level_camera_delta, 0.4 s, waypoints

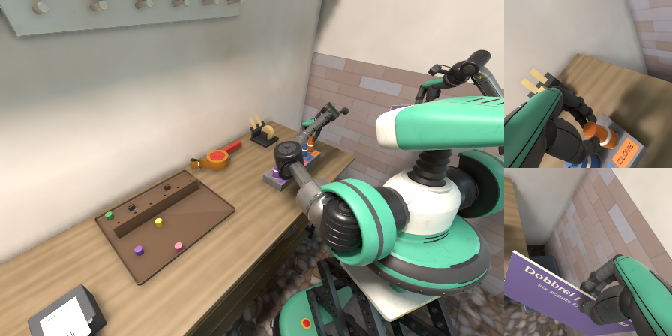R 681 375 855, 0 100 0, -1 0 100, 0, tips 16 38 124, 25 51 126, 5 52 125, -10 43 56, -22 42 51. L 310 596 975, 4 100 4, 40 2 -92, 18, tips 14 -30 124, 24 -63 125, 6 -62 124, -10 -43 56, -22 -42 51. Base. Camera 717, 1 63 77, 100 -2 0

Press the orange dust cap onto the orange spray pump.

R500499500t503520492i496489495m500492496r500499500l500500500 L500501500500500500506t500503500i500497500m500498500r500500500l500500500 B500500500
